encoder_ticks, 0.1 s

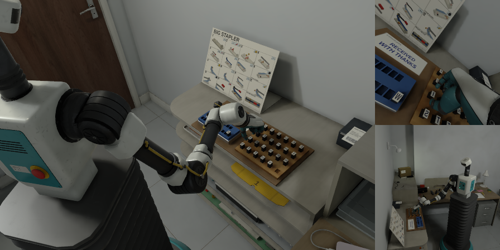R joints 9 23 81 1 -60 38, 482 -447 62, 0 0 -100, 81 -58 0, 17, tips 15 24 124, 16 69 125, 6 43 74, -10 41 65, -22 39 59. Torso joints 442. Base. Camera -411 -565 965, 68 30 -67, 26 -95 -15
2154,2306,2970,2055,1364,2479,17,15,24,124,16,69,125,6,43,74,-10,41,65,-22,39,59,442,0,0,2048

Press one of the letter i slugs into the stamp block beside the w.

2154,2307,2969,2053,1366,2479,17,15,24,125,16,69,125,6,43,74,-10,41,66,-21,39,59,442,0,0,2048
